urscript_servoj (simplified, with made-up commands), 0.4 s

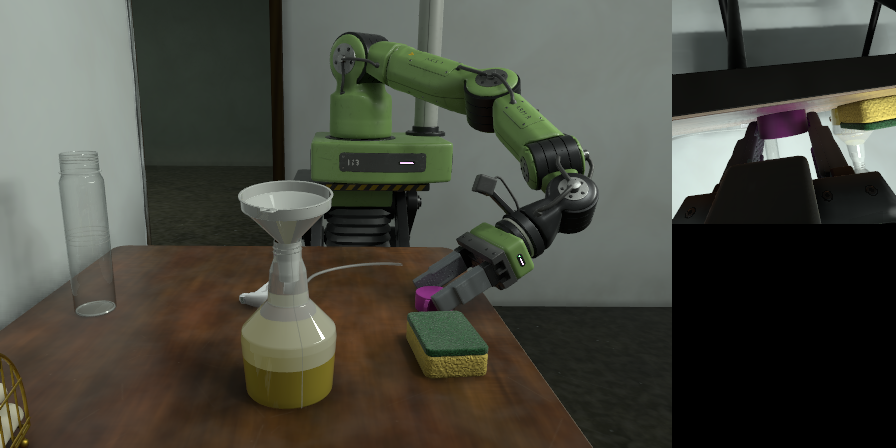R joints -47 100 -58 45 -13 67 -54, 522 79 21, 22 -84 -50, 97 26 0, 49. Torso joints 201. Camera 1187 -51 285, -97 0 -25, 0 100 1
servoj([-0.8254, 1.7424, -1.0060, 0.7792, -0.2248, 1.1654, -0.9399])
rq_move(122)
set_torso([0.201])

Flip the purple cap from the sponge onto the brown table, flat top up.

rq_move(54)
